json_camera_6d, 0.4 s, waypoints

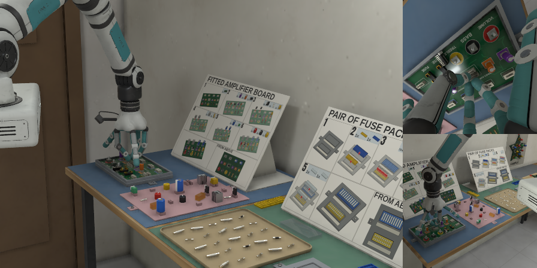R -219 70 2000, -1 96 27, 85 -13 51, 6, tips 0 -10 147, 113 -36 129, 7 8 148, -7 9 147, -112 -37 129. Base. Camera 650, 0 -96 -27
{"arm": {"position": [-0.219, 0.070, 2.000], "rotation": [-0.529, -0.231, 0.817, 0.849, -0.135, 0.512], "gripper": 0.006, "thumb": [0.000, -0.010, 0.147], "index": [0.113, -0.036, 0.129], "middle": [0.007, 0.008, 0.148], "ring": [-0.007, 0.009, 0.147], "little": [-0.112, -0.037, 0.129]}, "base": [0.000, 0.000, 0.000]}

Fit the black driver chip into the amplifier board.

{"arm": {"position": [-0.224, 0.061, 1.993], "rotation": [-0.811, -0.161, 0.563, 0.586, -0.216, 0.781], "gripper": 0.033, "thumb": [0.000, -0.025, 0.147], "index": [0.113, -0.036, 0.129], "middle": [0.015, 0.020, 0.146], "ring": [-0.015, 0.019, 0.147], "little": [-0.113, -0.037, 0.129]}, "base": [0.000, 0.000, 0.000]}
